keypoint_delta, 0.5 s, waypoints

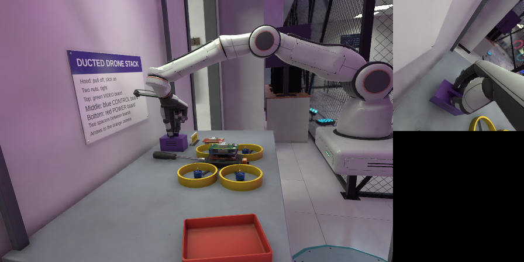R -134 266 1068, 1 100 3, 28 -3 96, 26, tips 21 43 176, 34 90 177, 9 90 178, -14 59 83, -32 58 75. Base. Camera 1215, -2 25 97, 100 8 0

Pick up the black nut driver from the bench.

R501476497497500487504499511t500491500i500509501m500508500r500497509l501498509 B500500500
